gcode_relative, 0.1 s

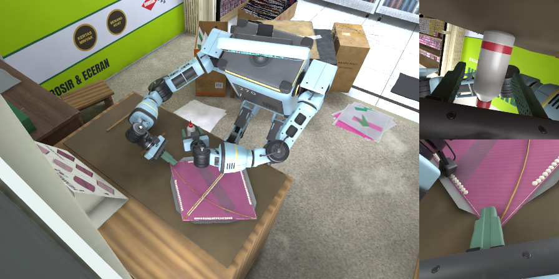R 600 -162 24, -14 79 -60, 98 18 1, 0. L 431 -179 66, -66 -72 -24, 74 -68 0, 65. Base. Camera 1151 362 1034, -56 -34 -75, -53 85 1

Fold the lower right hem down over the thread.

G4 P0
